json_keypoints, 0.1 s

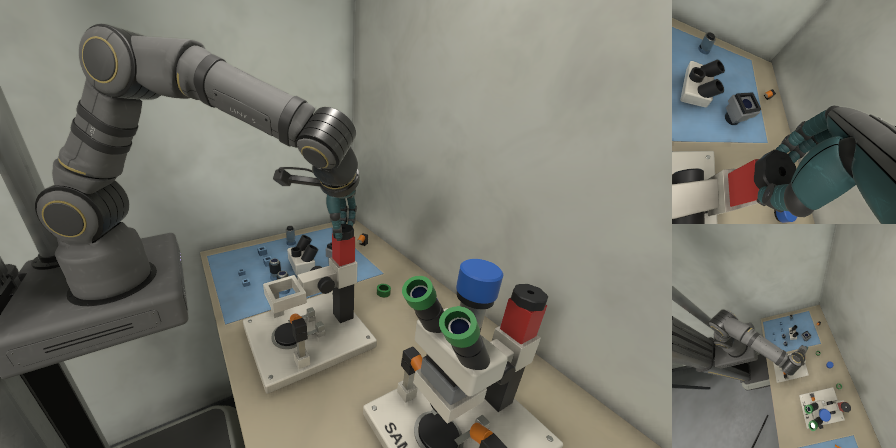R 468 -184 1014, 0 0 -100, 71 71 0, 31, tips 10 17 104, 15 60 105, 2 61 105. Base. Camera 219 -658 1284, 40 80 -44, 89 -45 -1
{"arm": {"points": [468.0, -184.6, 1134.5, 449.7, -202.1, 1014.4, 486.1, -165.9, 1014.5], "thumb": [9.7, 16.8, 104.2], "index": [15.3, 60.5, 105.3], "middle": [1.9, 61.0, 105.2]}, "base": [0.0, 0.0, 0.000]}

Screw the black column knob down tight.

{"arm": {"points": [471.1, -186.8, 1135.8, 454.6, -193.1, 1015.8, 488.2, -179.7, 1015.9], "thumb": [15.8, 57.3, 86.3], "index": [16.4, 33.7, 95.3], "middle": [3.9, 45.2, 99.3]}, "base": [0.2, -0.1, 0.000]}
